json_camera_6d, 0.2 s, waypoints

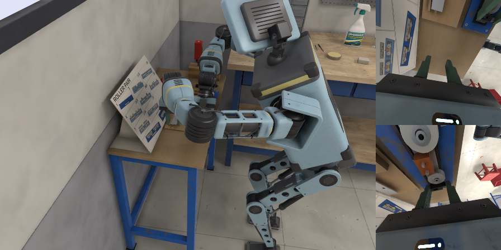R 66 -13 1517, -11 99 11, 98 13 -15, 36. L -63 -12 1391, -1 79 61, 98 13 -16, 37. Base. Camera 951, 1 -79 -61
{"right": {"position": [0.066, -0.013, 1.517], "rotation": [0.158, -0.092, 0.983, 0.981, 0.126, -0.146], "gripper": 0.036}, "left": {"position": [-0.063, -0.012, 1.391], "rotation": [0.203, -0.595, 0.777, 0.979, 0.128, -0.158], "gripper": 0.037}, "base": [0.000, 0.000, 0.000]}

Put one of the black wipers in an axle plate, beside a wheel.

{"right": {"position": [0.066, -0.010, 1.519], "rotation": [0.158, -0.092, 0.983, 0.981, 0.127, -0.145], "gripper": 0.029}, "left": {"position": [-0.063, -0.012, 1.391], "rotation": [0.203, -0.595, 0.777, 0.979, 0.128, -0.158], "gripper": 0.037}, "base": [0.000, 0.000, 0.000]}
